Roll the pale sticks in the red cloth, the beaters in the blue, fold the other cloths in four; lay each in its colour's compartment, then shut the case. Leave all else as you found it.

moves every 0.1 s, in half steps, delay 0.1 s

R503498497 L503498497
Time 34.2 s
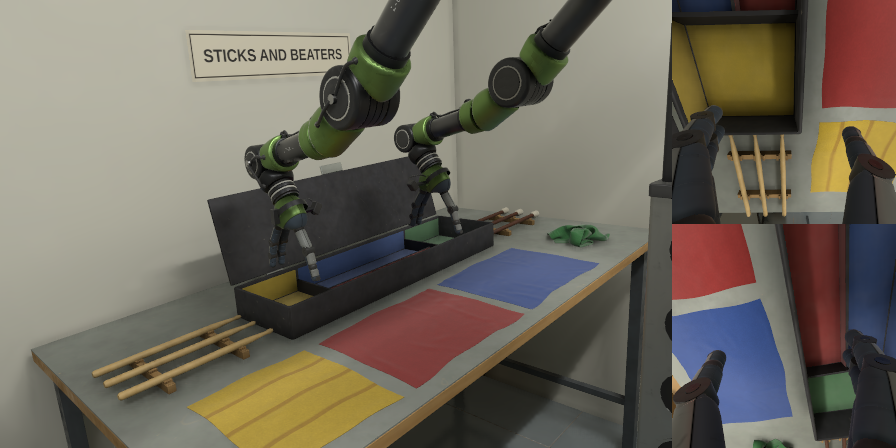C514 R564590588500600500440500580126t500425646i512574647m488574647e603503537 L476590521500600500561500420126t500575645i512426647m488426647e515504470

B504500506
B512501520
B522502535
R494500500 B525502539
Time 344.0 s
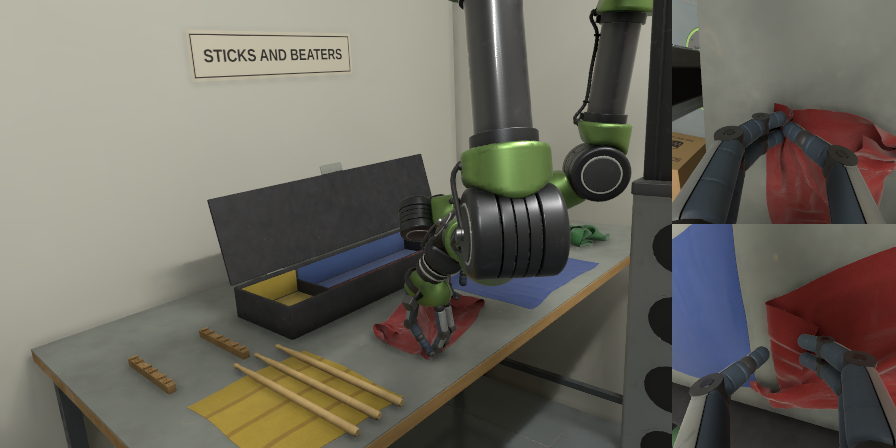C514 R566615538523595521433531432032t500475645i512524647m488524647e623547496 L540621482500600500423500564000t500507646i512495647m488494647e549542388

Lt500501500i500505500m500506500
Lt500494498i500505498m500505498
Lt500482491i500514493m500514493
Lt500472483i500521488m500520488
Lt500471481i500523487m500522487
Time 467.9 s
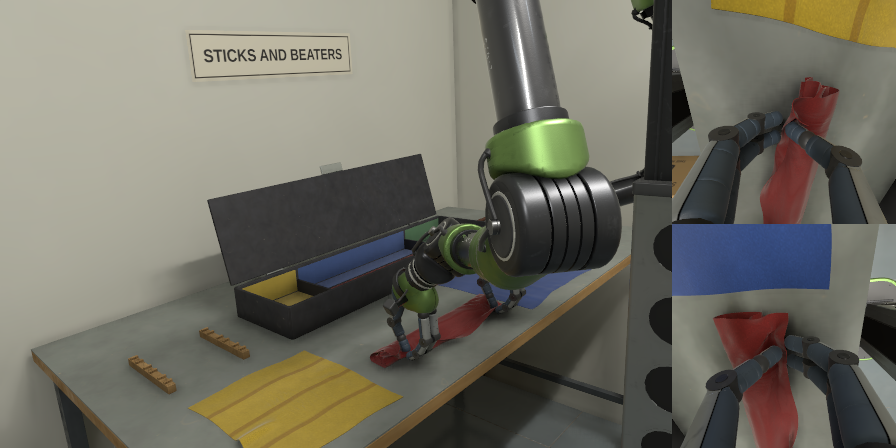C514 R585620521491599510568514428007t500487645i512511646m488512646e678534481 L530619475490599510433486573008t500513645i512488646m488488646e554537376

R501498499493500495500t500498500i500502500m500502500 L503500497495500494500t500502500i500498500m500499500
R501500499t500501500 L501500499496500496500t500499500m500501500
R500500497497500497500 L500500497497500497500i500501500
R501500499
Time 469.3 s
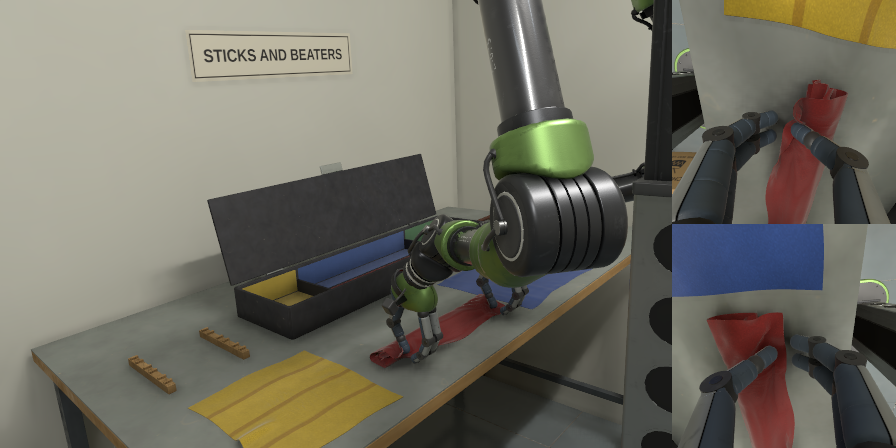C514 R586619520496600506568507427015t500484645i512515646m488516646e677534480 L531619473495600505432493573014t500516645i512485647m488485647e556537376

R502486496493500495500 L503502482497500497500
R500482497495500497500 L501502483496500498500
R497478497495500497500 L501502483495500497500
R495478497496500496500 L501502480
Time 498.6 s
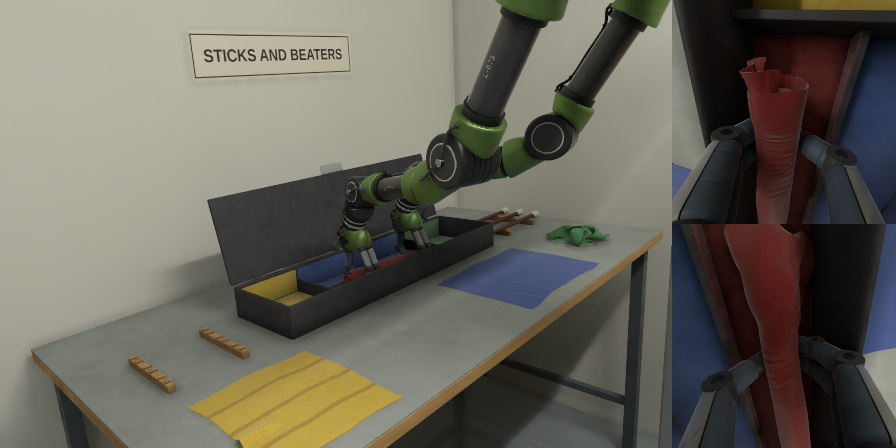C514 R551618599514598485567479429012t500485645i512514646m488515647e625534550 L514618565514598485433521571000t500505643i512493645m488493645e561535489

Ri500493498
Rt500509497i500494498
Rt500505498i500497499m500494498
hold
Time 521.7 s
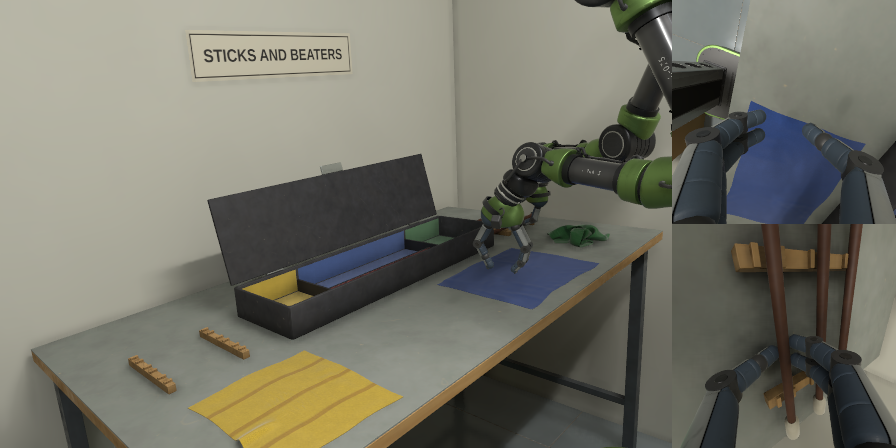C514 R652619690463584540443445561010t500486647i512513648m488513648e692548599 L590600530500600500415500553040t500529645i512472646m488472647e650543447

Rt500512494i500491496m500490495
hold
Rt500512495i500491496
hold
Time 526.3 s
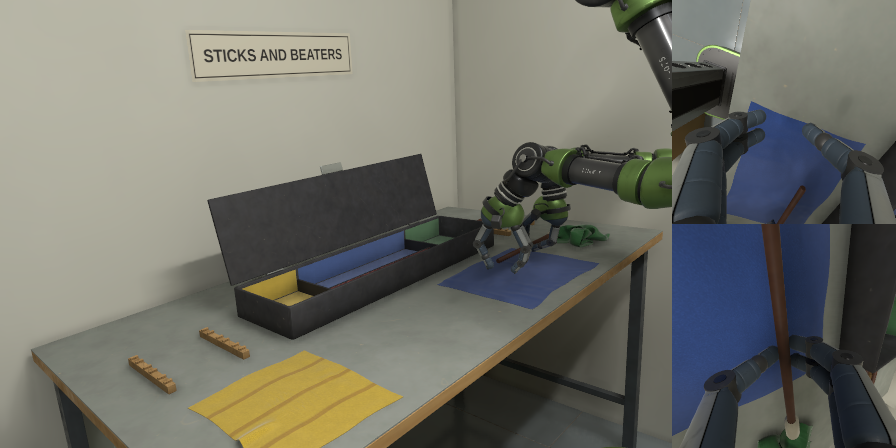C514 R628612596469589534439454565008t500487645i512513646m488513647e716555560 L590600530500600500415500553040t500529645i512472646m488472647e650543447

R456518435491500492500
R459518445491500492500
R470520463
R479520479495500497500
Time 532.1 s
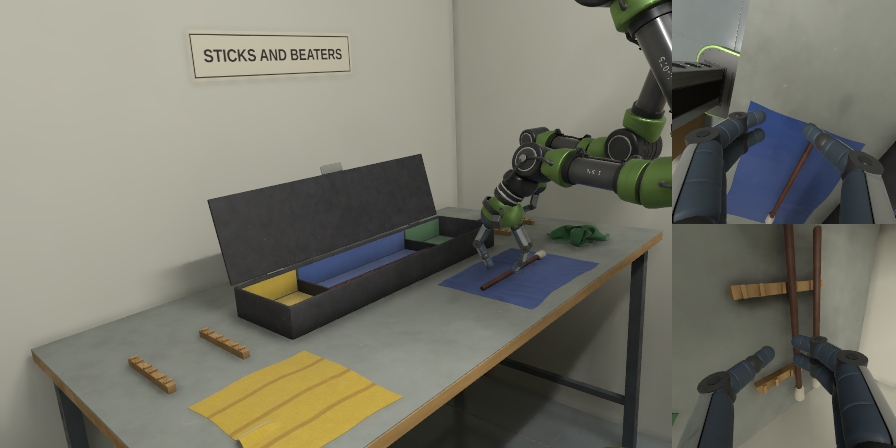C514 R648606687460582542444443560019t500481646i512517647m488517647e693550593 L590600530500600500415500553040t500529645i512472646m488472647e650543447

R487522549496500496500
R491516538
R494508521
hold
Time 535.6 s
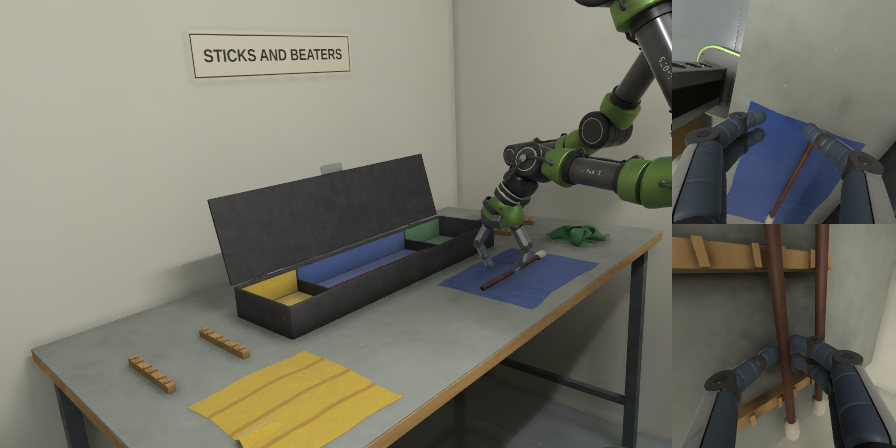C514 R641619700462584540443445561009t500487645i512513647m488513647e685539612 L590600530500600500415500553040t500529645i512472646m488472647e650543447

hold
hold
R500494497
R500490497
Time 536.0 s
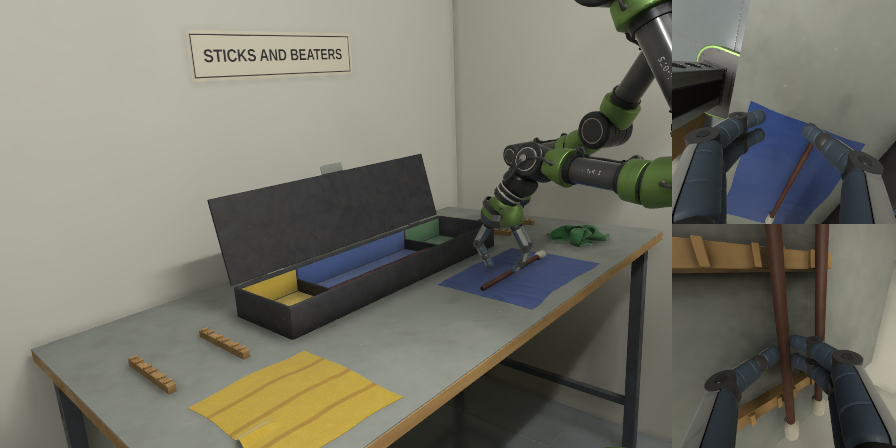C514 R641619700462584540443445561008t500488645i512513647m488513647e685539612 L590600530500600500415500553040t500529645i512472646m488472647e650543447

R500486497
R500482497
R501478499
R501476499
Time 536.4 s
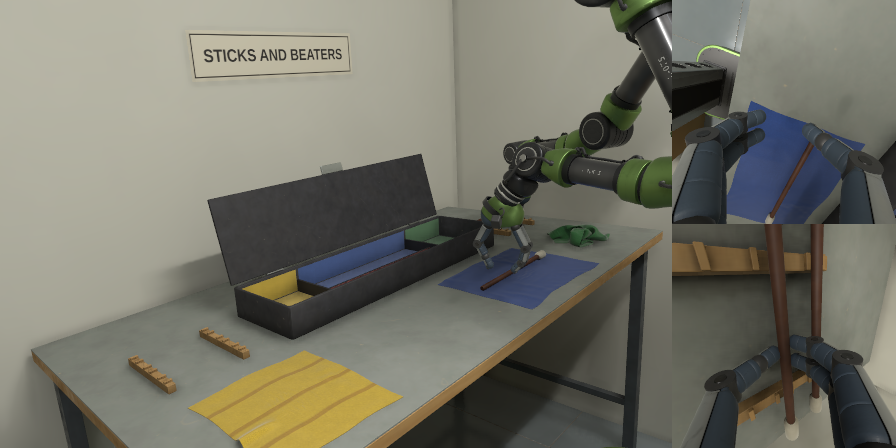C514 R641617700462584540443445561008t500488645i512513647m488513647e685540612 L590600530500600500415500553040t500529645i512472646m488472647e650543447

R503478497
R502478496
R502482496
R500486497
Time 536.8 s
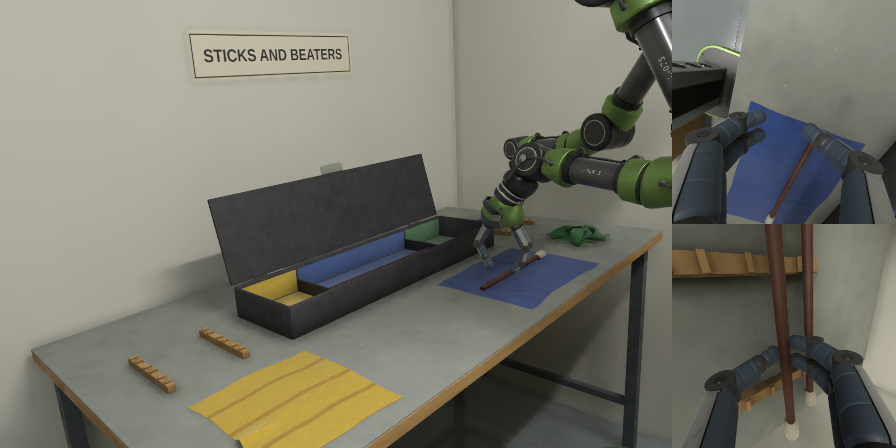C514 R642613700462584540443445561008t500488645i512513647m488513647e686541611 L590600530500600500415500553040t500529645i512472646m488472647e650543447

R501492499
R501494499
hold
hold
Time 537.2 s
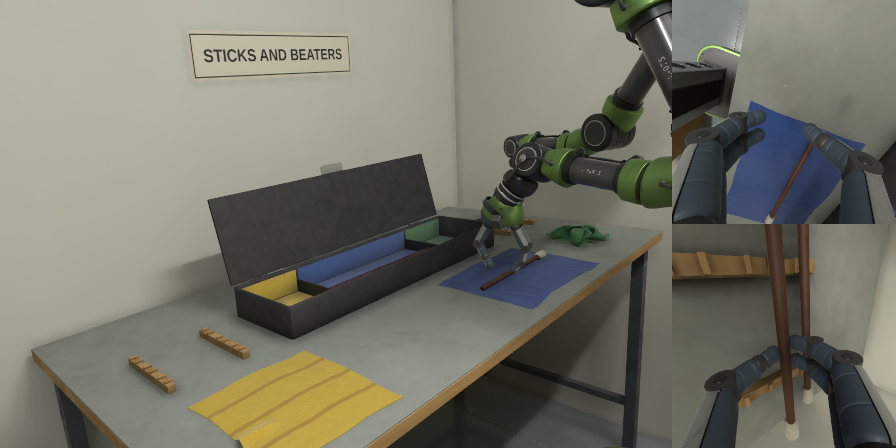C514 R642612700462584540443445561008t500488645i512513647m488513647e686541610 L590600530500600500415500553040t500529645i512472646m488472647e650543447

hold
R506492489501500501500
R514486480503500503500
R526478461505500503500
R536472447507500505500
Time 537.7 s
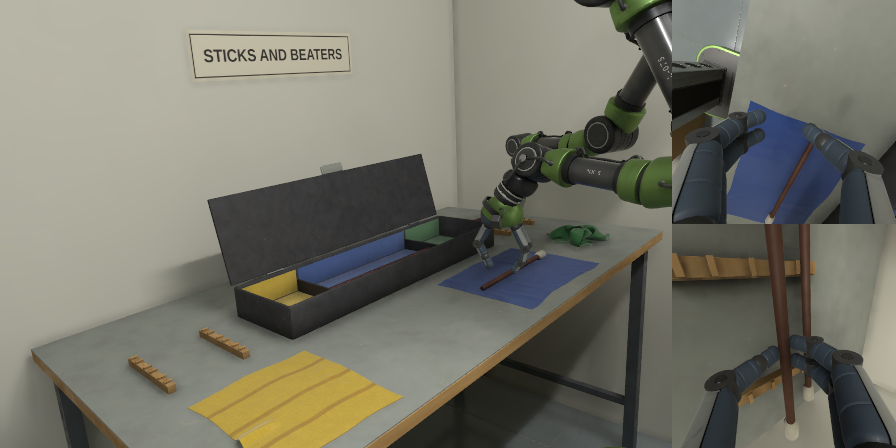C514 R643610698461583541443444560008t500488645i512513647m488513647e688544606 L590600530500600500415500553040t500529645i512472646m488472647e650543447

R547476429
R552482420503500503500
R553488413
R552490411501500501500
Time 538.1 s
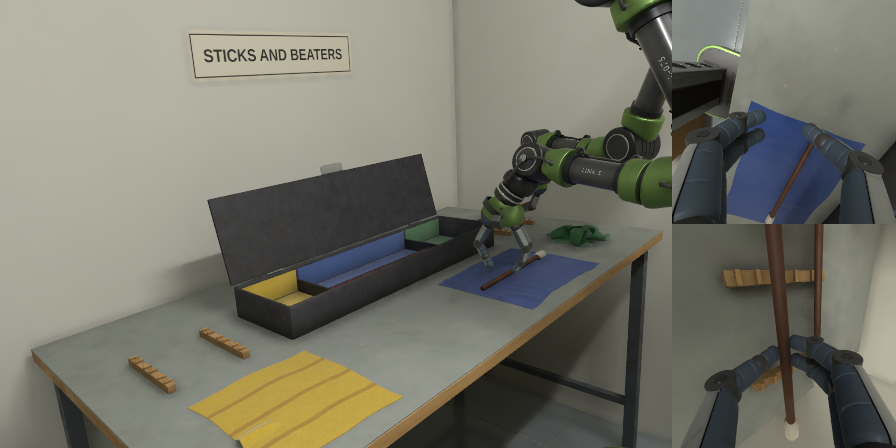C514 R652607685460581543444441559008t500488645i512513647m488513647e695551591 L590600530500600500415500553040t500529645i512472646m488472647e650543447

R545490406
R534492400
R514496392
R496500386
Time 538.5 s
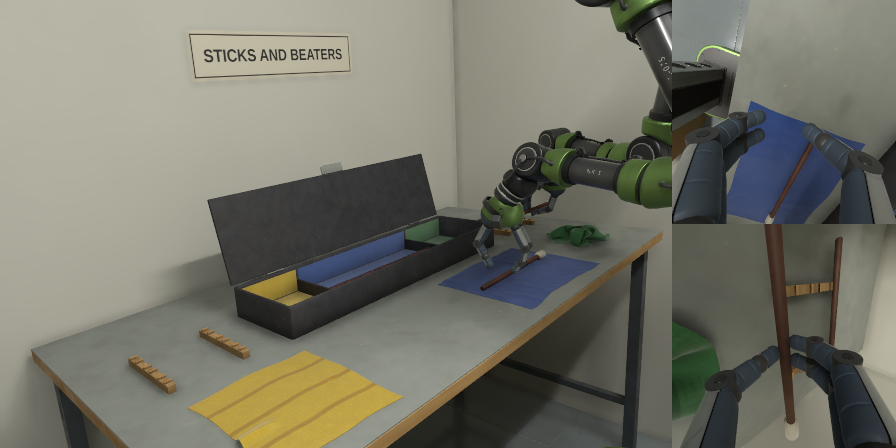C514 R658605668460581543445441559008t500488645i512513647m488513647e702555574 L590600530500600500415500553040t500529645i512472646m488472647e650543447

R477502384499500499500
R467502385
R464504385
R464504385t500511496i500490496
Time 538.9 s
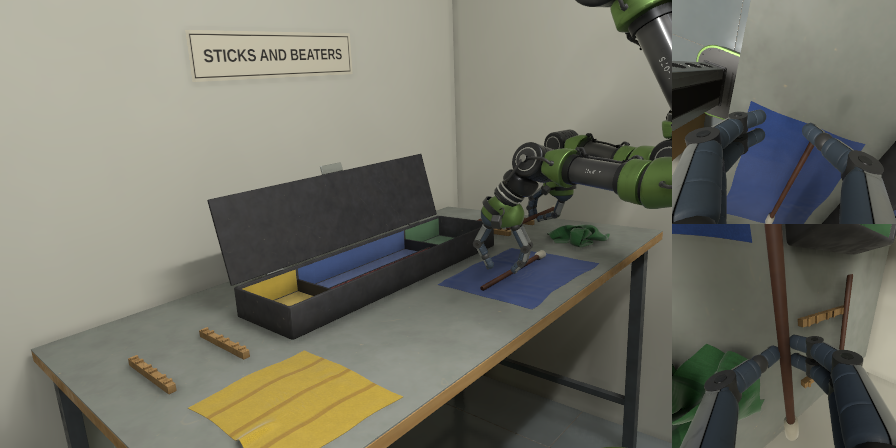C514 R654606649461581543444442559008t500488645i512513647m488513647e708555560 L590600530500600500415500553040t500529645i512472646m488472647e650543447

R463504383
R463504386
R463506389497500500500
R462506394
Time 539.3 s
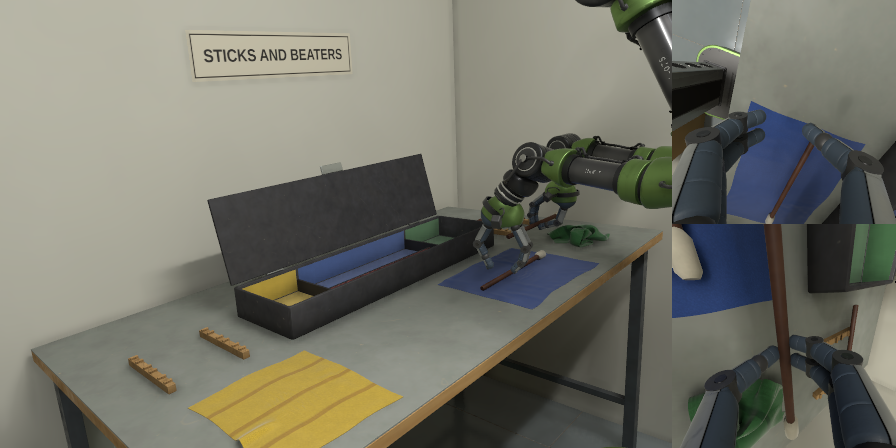C514 R647607629461581543444442559008t500488645i512513646m488513647e717554551 L590600530500600500415500553040t500529645i512472646m488472647e650543447

R461508401497498500500
R460510407497498500500
R461512414496498498500
R461514420
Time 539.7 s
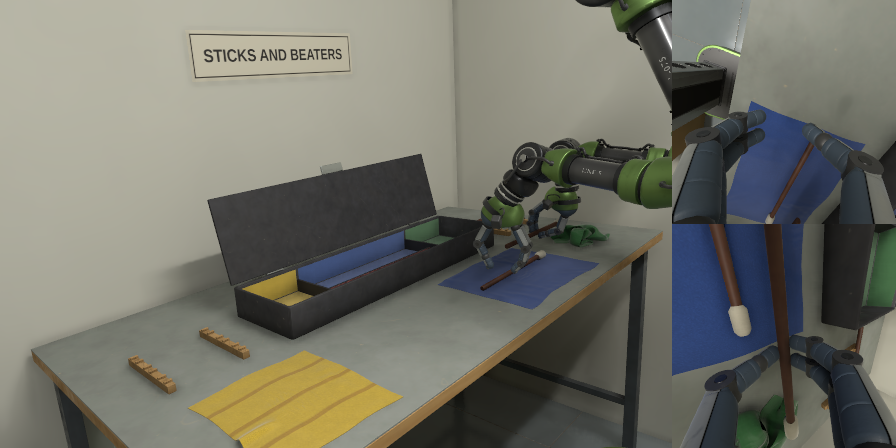C514 R641608612462582542444443560008t500488645i512513646m488513647e723553552 L590600530500600500415500553040t500529645i512472646m488472647e650543447

R459516424496500498500
R461516425496500498500
R461514425
R461514425496498498500
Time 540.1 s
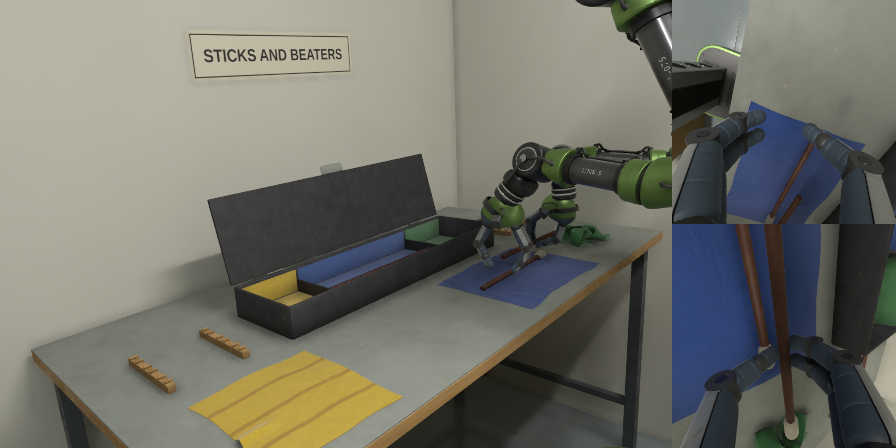C514 R634611599463584541443445561008t500488645i512513646m488513647e725553556 L590600530500600500415500553040t500529645i512472646m488472647e650543447

R461514425496498498500
R461516425495498497500
R460516428
R462516433496500498500
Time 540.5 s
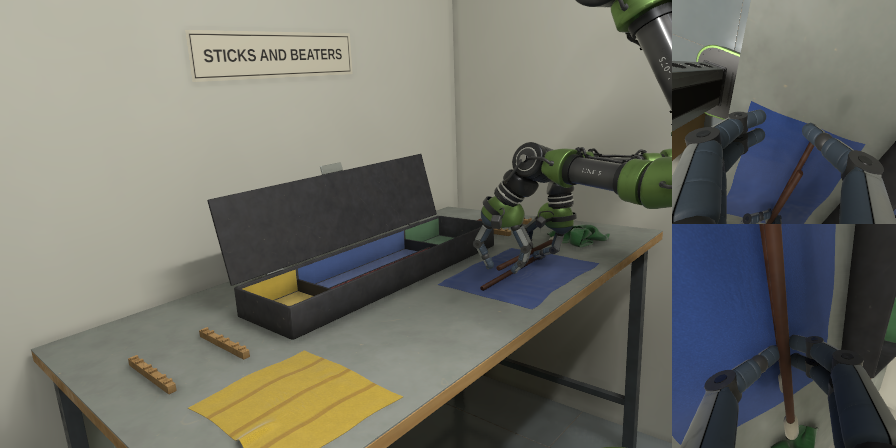C514 R628613588464585539442447562008t500488645i512513646m488513647e723554560 L590600530500600500415500553040t500529645i512472646m488472647e650543447

R468518451496500498500
R476520470
R482520486
R486518493497500500500
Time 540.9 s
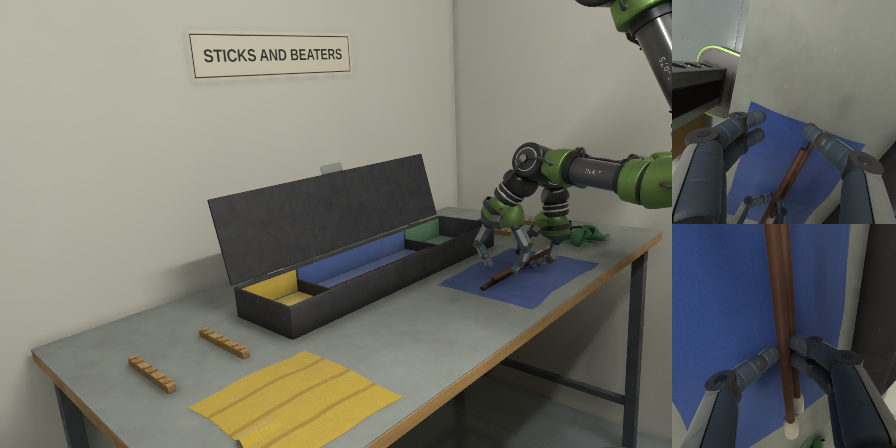C514 R622617580465586538441449563008t500488645i512513646m488513647e717555563 L590600530500600500415500553040t500529645i512472646m488472647e650543447

R490514495
R493510498499500499500
R496506498
hold
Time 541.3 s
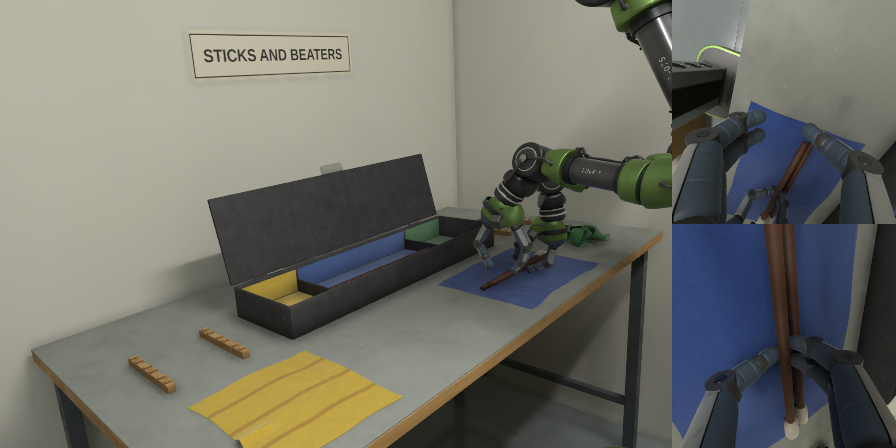C514 R620620579466586537441450563008t500488645i512513646m488513647e715555563 L590600530500600500415500553040t500529645i512472646m488472647e650543447

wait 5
R501500501
hold
hold
hold
Rt500509496i500493497m500492497
Rt500503499i500498499m500497499
Rt500499500i500501500m500501500
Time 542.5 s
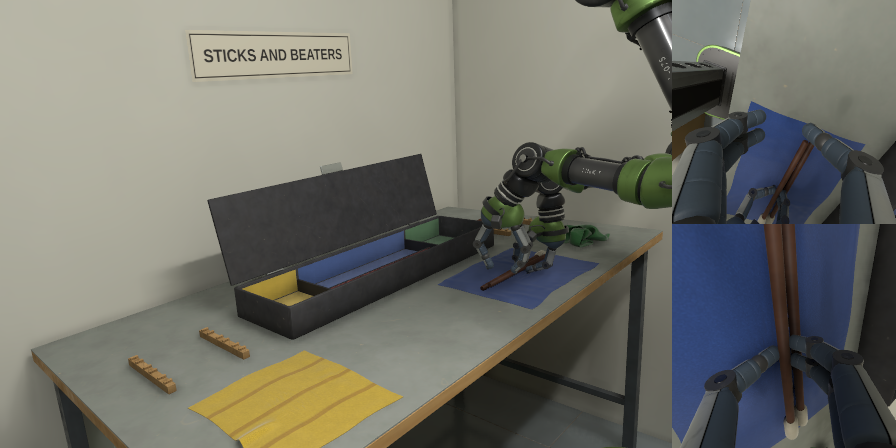C514 R620620579466586537441450563009t500487646i512513646m488513647e714555563 L590600530500600500415500553040t500529645i512472646m488472647e650543447

Rt500498500i500502500m500502500
Rt500497500i500503500m500503500
Rt500497500i500504500m500504500
Rt500497500i500502500
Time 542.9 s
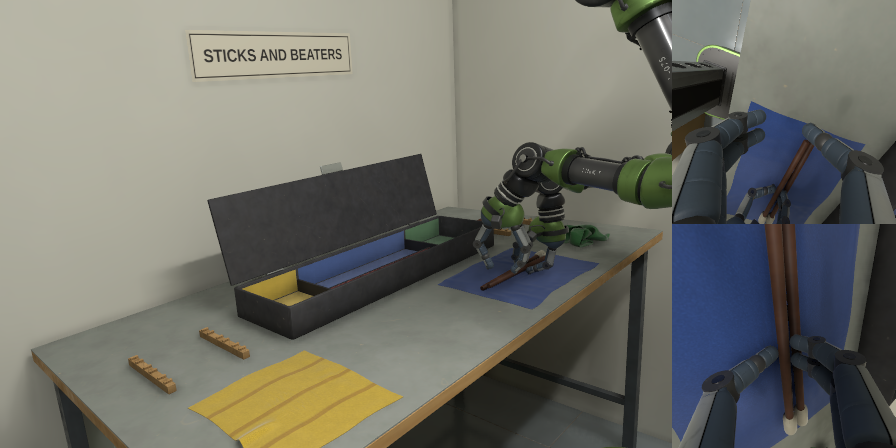C514 R620620579466586537441450563014t500484646i512516646m488515647e714555563 L590600530500600500415500553040t500529645i512472646m488472647e650543447

hold
Rt500498500
Rm500500499
Rt500498500
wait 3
R500494500
R500488500t500498500
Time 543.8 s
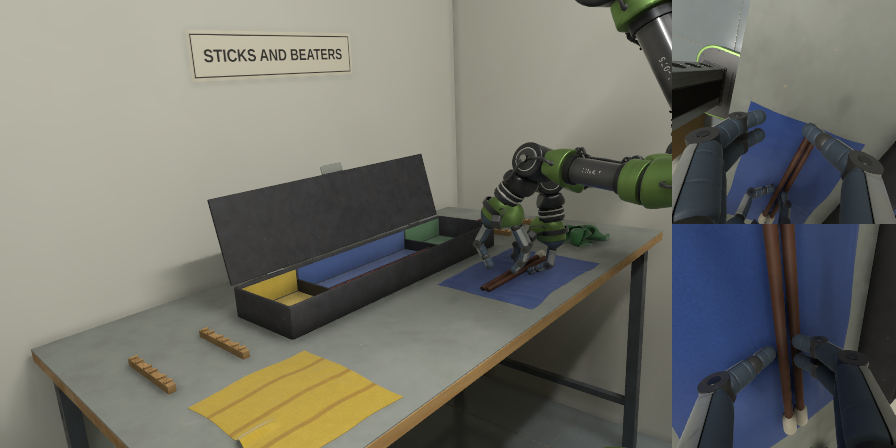C514 R620620579466586537441450563019t500482645i512517647m488518646e714555563 L590600530500600500415500553040t500529645i512472646m488472647e650543447

R500478500t500499500
R502472506
R517468528t500501500
R533466556501500501500
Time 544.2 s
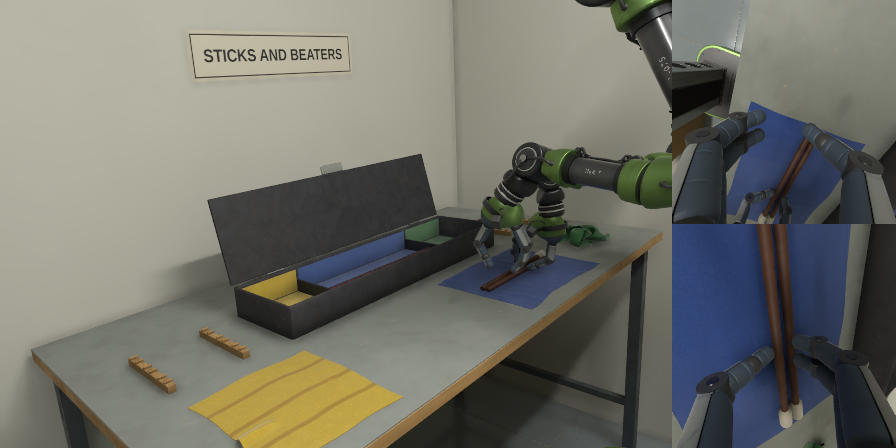C514 R620616580466586537441450563020t500481645i512517647m488518646e715555563 L590600530500600500415500553040t500529645i512472646m488472647e650543447

R548468578503500503500
R557472591504500504500
R558474596505500503500
R559476597505500503500
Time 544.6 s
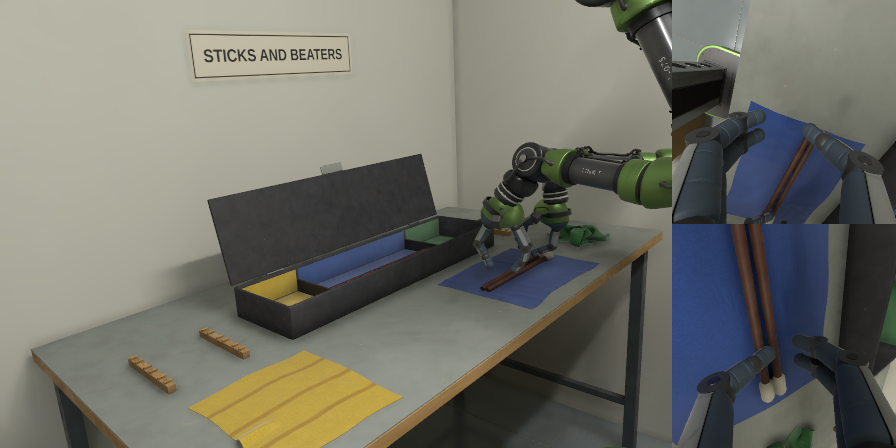C514 R629610595464585538442448562019t500481645i512517647m488518646e721554559 L590600530500600500415500553040t500529645i512472646m488472647e650543447

R558474598505500503500
R556476600505502503500
R549478604505502503500
R539482607
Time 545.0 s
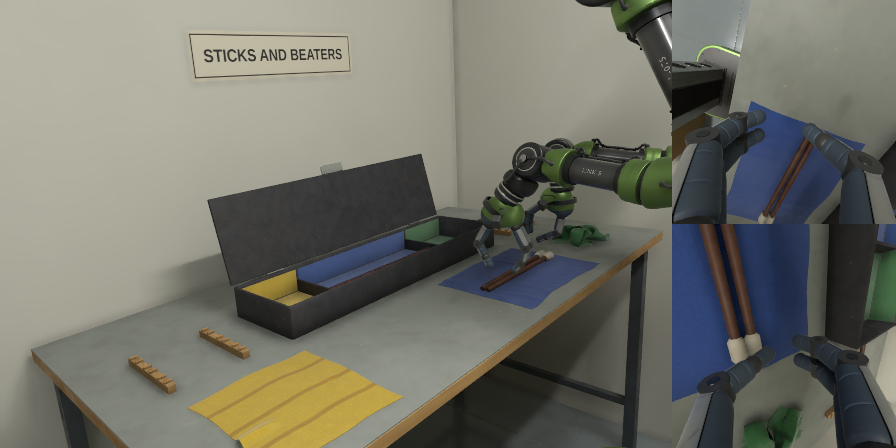C514 R638607610462584539443446561019t500481645i512517647m488518646e722554554 L590600530500600500415500553040t500529645i512472646m488472647e650543447

R524488612504500502500
R511494615
R501496619
R498496619503502500500
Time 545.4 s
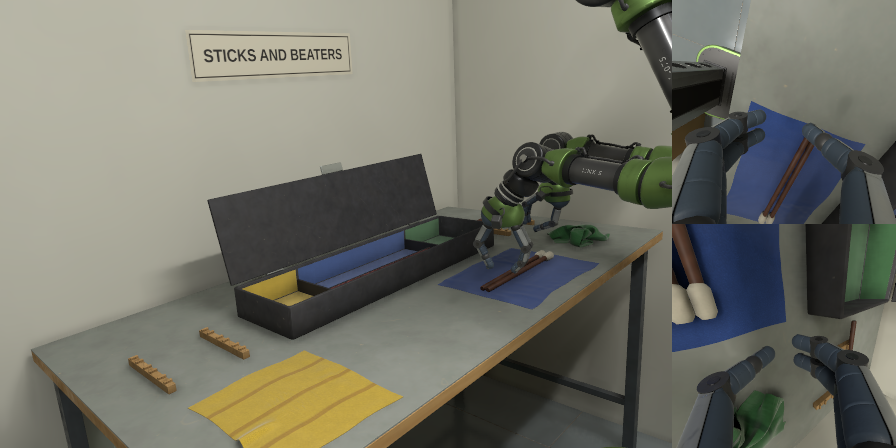C514 R642605632461583540443444560019t500481645i512517647m488518646e712555557 L590600530500600500415500553040t500529645i512472646m488472647e650543447

R497496617
R497496617
R497496615503500500500
R499496616
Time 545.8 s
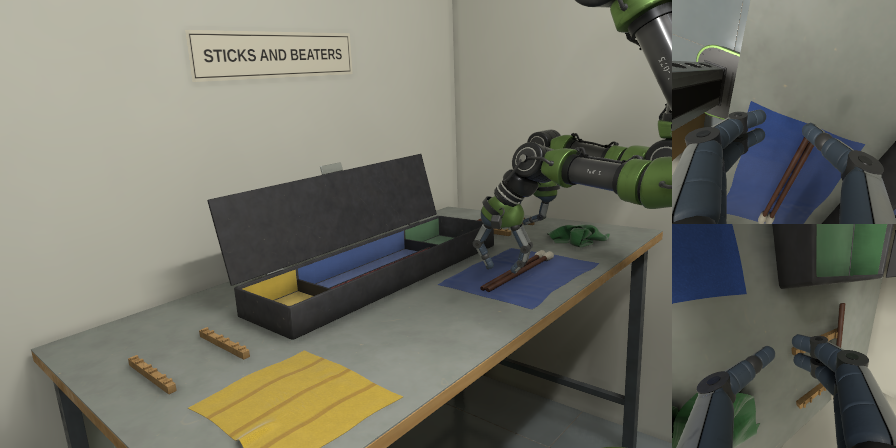C514 R641604652461582541444443560019t500481645i512517647m488518646e702555569 L590600530500600500415500553040t500529645i512472646m488472647e650543447

R497496615503500500500
R499496616
R497496615501500501500
R497496615
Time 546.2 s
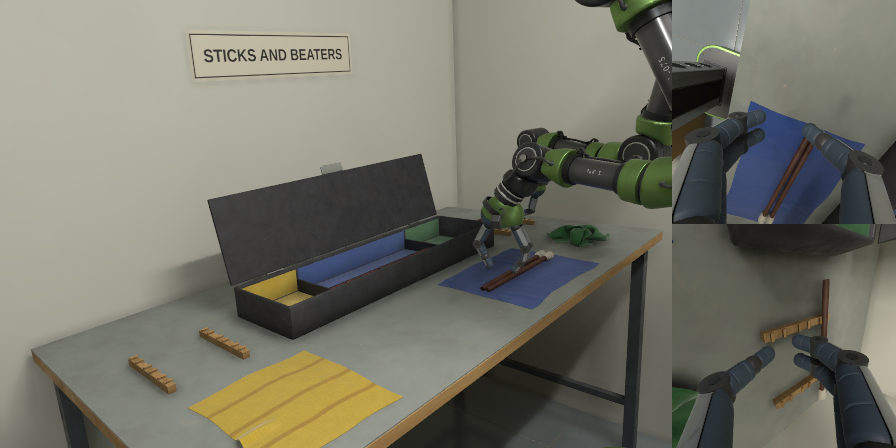C514 R640604670461582542444443560019t500481645i512517647m488518646e696554580 L590600530500600500415500553040t500529645i512472646m488472647e650543447

R496498613501500501500
R496500610503502500500
R494508599503502500500
R492514585
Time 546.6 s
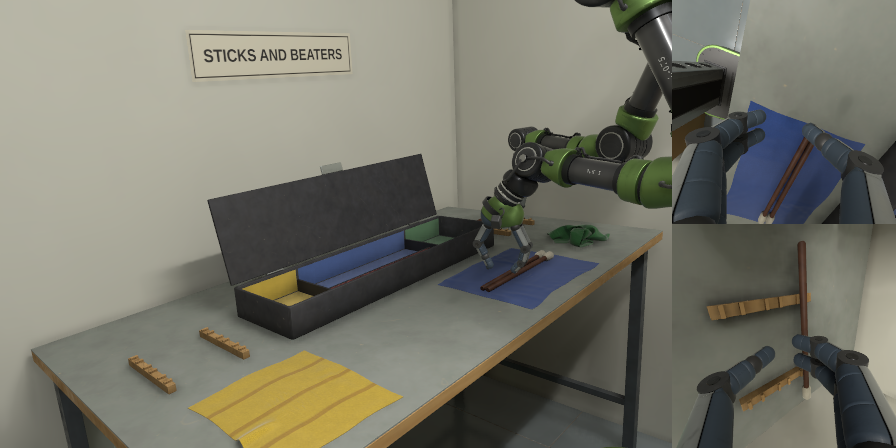C514 R639605692460581542445442559019t500481645i512517647m488518646e688546600 L590600530500600500415500553040t500529645i512472646m488472647e650543447

R489522572
R488526562
R490524549
R492518536
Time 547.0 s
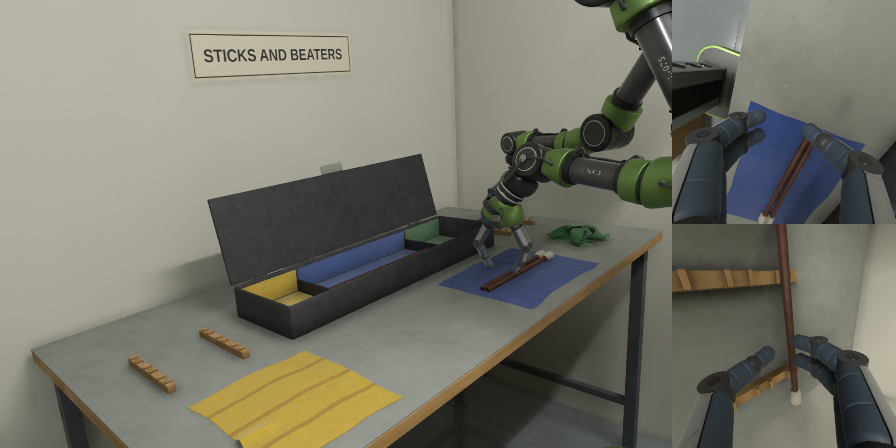C514 R637609704460581543445441559019t500481645i512517647m488518646e684539612 L590600530500600500415500553040t500529645i512472646m488472647e650543447

R496510520
R498502507
hold
hold
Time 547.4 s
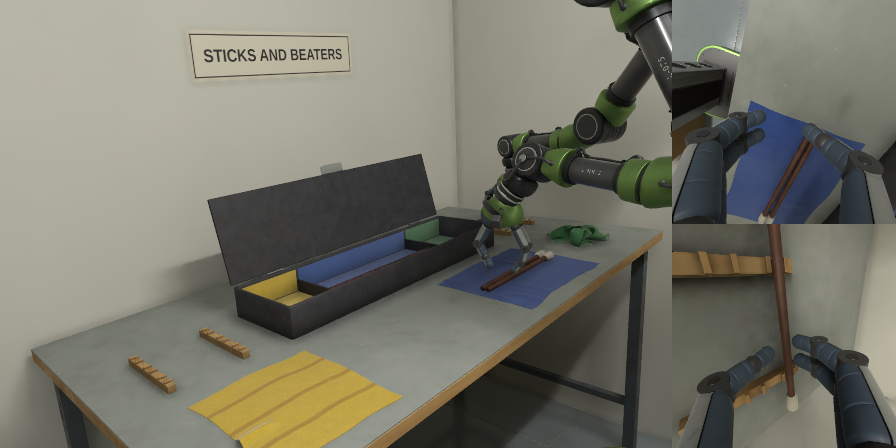C514 R636611706460581543445441559019t500481645i512517647m488518646e683537615 L590600530500600500415500553040t500529645i512472646m488472647e650543447

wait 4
R500498497
hold
hold
R497502500t500497500i500503500m500503500
R494508502
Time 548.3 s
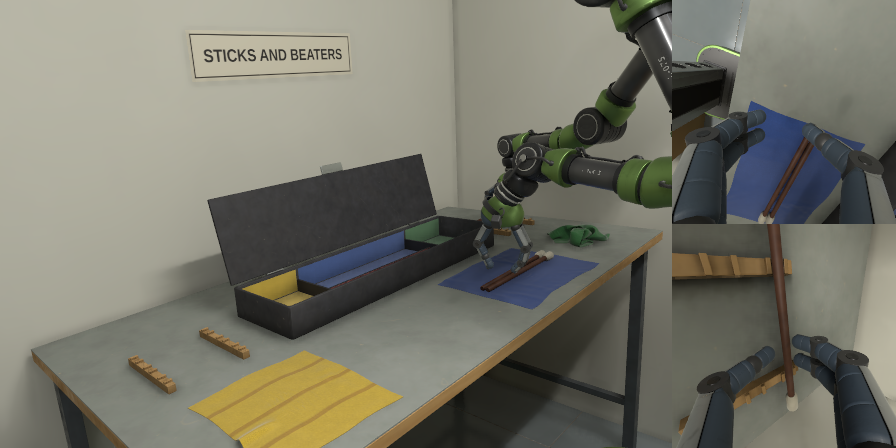C514 R636611706460581543445441559020t500481645i512518647m488518646e683537615 L590600530500600500415500553040t500529645i512472646m488472647e650543447

R491514508
R489520512
R488522513
R488520511
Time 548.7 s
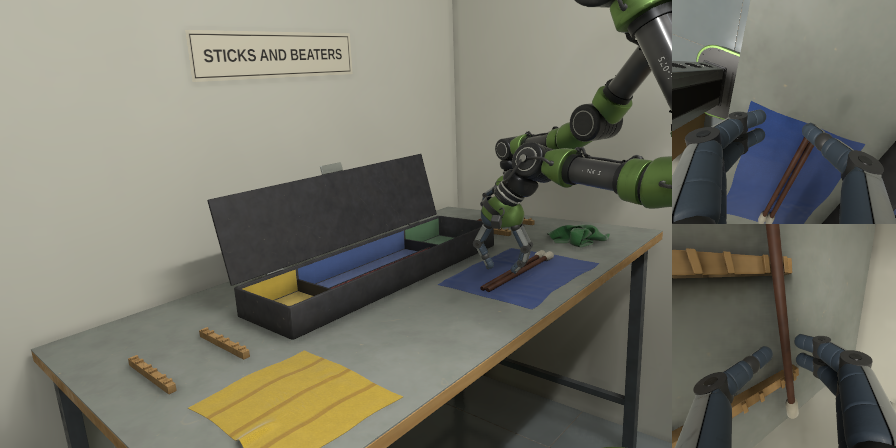C514 R634614708460581543445441559025t500479645i512520647m488520646e681533619 L590600530500600500415500553040t500529645i512472646m488472647e650543447

R491516508
R493512507
R494512505
R494512505
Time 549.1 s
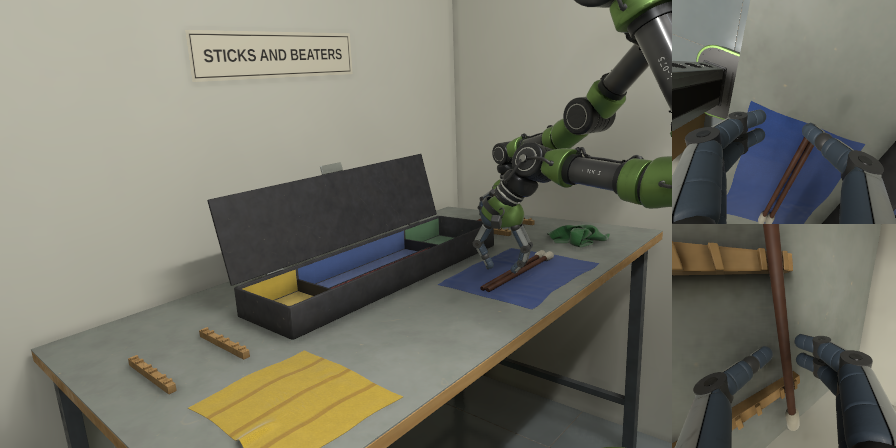C514 R632617710460581543445441559025t500479645i512520647m488520646e678529623 L590600530500600500415500553040t500529645i512472646m488472647e650543447

R496510504
R497506503
hold
R499500499
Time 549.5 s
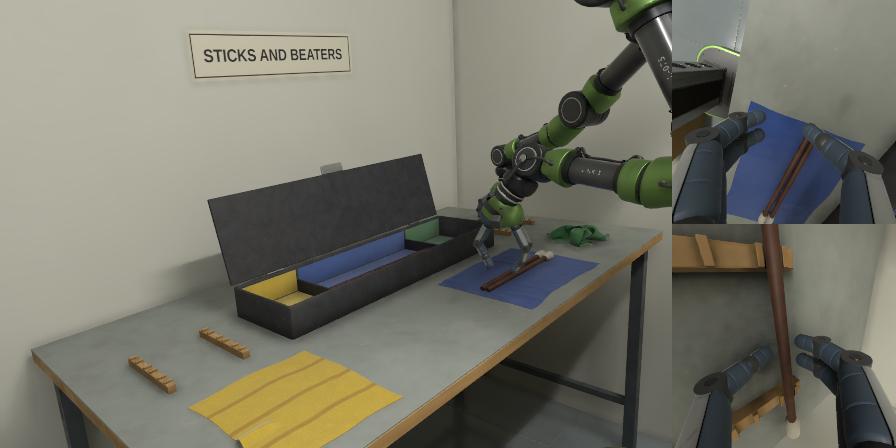C514 R632619711460581543445441559025t500479645i512520647m488520646e677525627 L590600530500600500415500553040t500529645i512472646m488472647e650543447

hold
hold
hold
Rt500504500i500496500m500496500
Ri500495500
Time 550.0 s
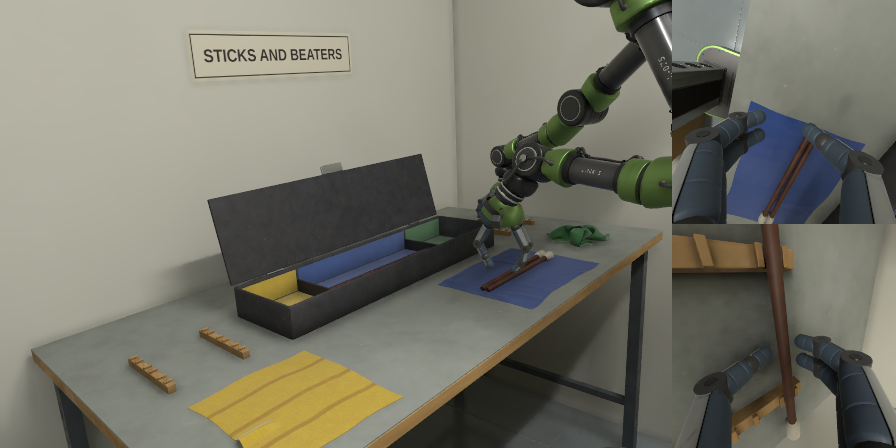C514 R631619711460581543445441559024t500479645i512520647m488520646e676524627 L590600530500600500415500553040t500529645i512472646m488472647e650543447

Rt500505500i500495500m500496500
Rt500505500i500495500m500495500
Rt500505500i500495500
Rt500505500i500495500m500495500
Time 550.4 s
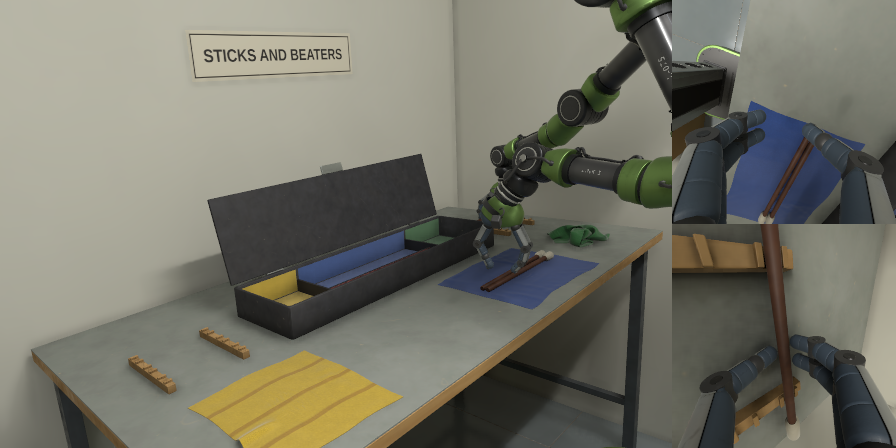C514 R631619711460581543445441559012t500485645i512514647m488515646e676524627 L590600530500600500415500553040t500529645i512472646m488472647e650543447

Rt500499500i500499500m500495500
Rt500501499i500498499m500499499
Rt500506498i500495498m500497499
Rt500511496i500492497m500494497
Rt500513495i500491497m500492497
Ri500490496
hold
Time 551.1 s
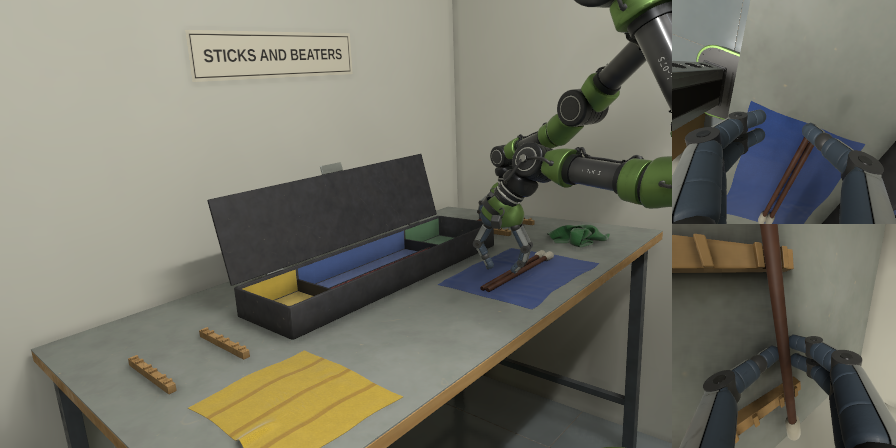C514 R631619711460581543445441559009t500487645i512513647m488513646e676524627 L590600530500600500415500553040t500529645i512472646m488472647e650543447

Rm500491496
hold
hold
R502494496
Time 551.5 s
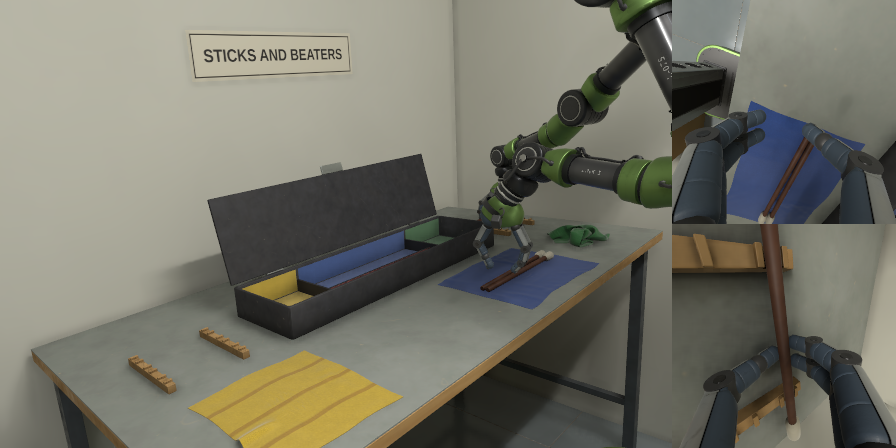C514 R631619711460581543445441559008t500487645i512512647m488513646e676524627 L590600530500600500415500553040t500529645i512472646m488472647e650543447

R502490496
R502484496
R503480497
R503478497
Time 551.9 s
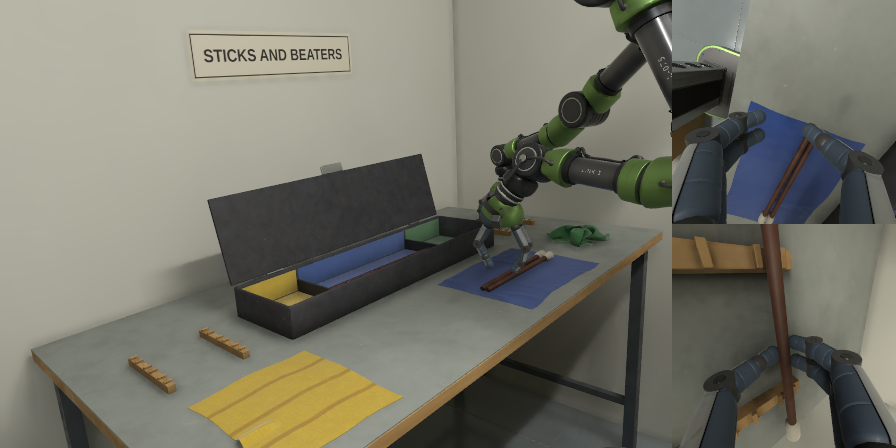C514 R632618711460581543445441559008t500487645i512512647m488513646e677527625 L590600530500600500415500553040t500529645i512472646m488472647e650543447

R503476497
R502478496
R502478496
R500480497
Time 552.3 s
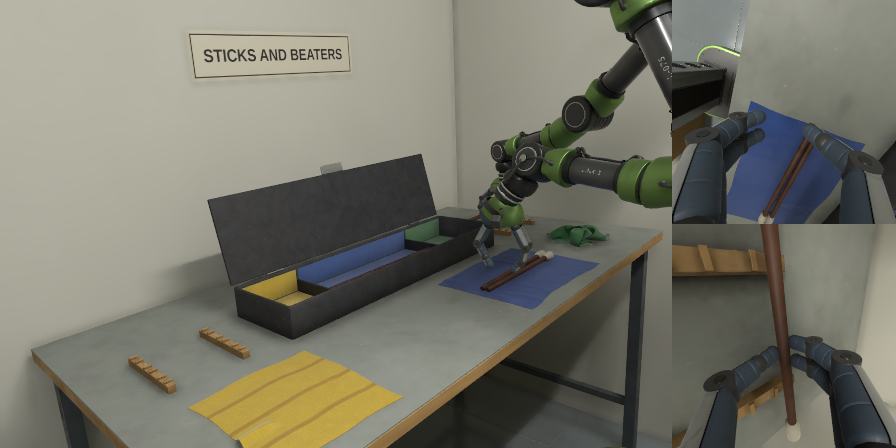C514 R632614711460581543445441559008t500487645i512512647m488513646e678529623 L590600530500600500415500553040t500529645i512472646m488472647e650543447

R500486497
R500490497
hold
hold
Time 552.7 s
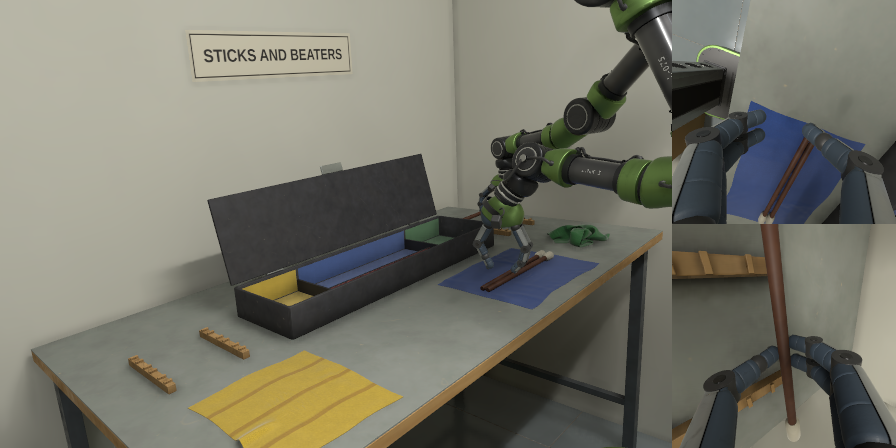C514 R632612710460581543445441559008t500487645i512512647m488513646e679530622 L590600530500600500415500553040t500529645i512472646m488472647e650543447

R501498499
hold
R503496497
R508492491
R514484480
R526478463
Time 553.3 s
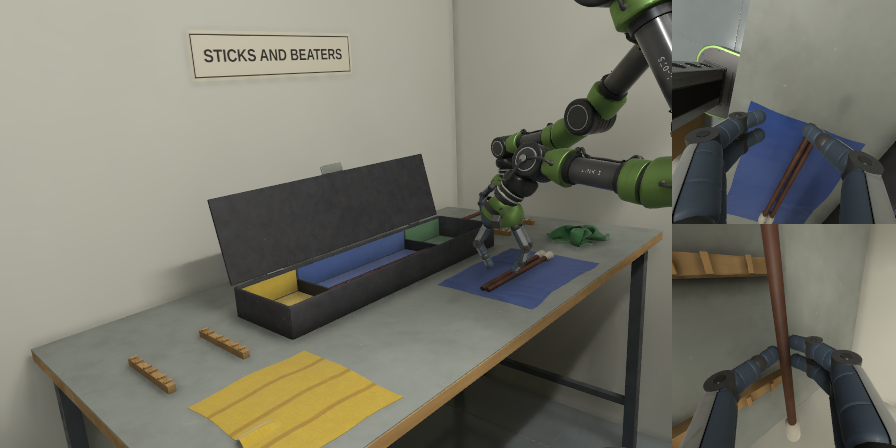C514 R632612710460581543445441559008t500487645i512512647m488513646e679531621 L590600530500600500415500553040t500529645i512472646m488472647e650543447

R537472448
R548476433
R554484423
R559490416
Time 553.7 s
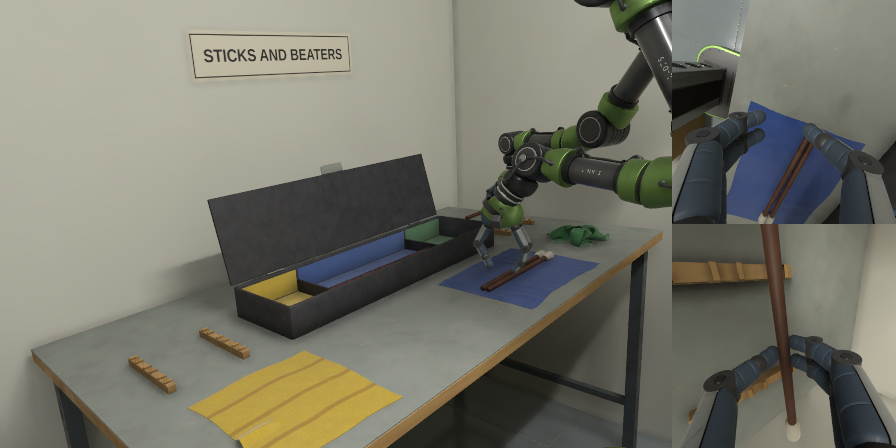C514 R639607701460581543445441559008t500487645i512512647m488513646e687543607 L590600530500600500415500553040t500529645i512472646m488472647e650543447

R559494413
R559494416
R559494416
R558492414
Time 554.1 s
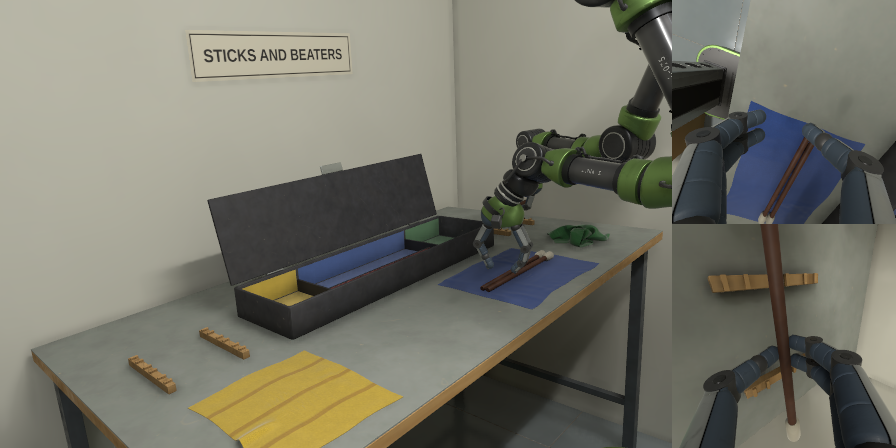C514 R649606687460581543445441559008t500487645i512512647m488513646e695551591 L590600530500600500415500553040t500529645i512472646m488472647e650543447

R555494411
R543496403
R526498397
R501498390
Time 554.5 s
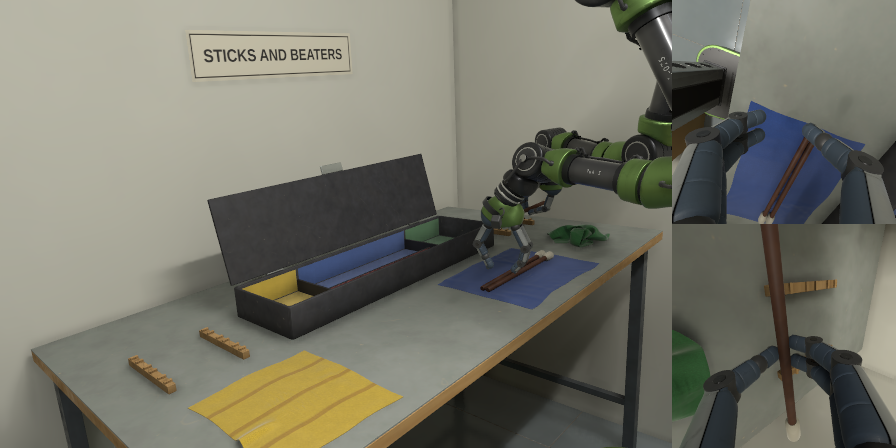C514 R658606672460581543445441559008t500487645i512512647m488513646e701555575 L590600530500600500415500553040t500529645i512472646m488472647e650543447

R481500386
R467502385
R464504385
R463504386497498500500
